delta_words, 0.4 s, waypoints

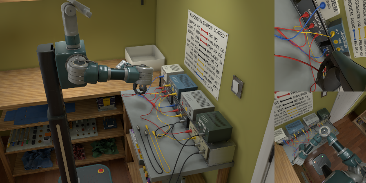R 15 925 1516, 9 88 -46, 98 0 21, 0, tips 18 40 106, 20 49 107, 6 45 63, -11 43 56, -22 42 51. Base. Camera 1031, -1 51 86, 100 1 0

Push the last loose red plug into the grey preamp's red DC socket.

R left 32 down 54 away 14 cw 2t503521485i505481485m500500500r500500500l501500500 B500500500
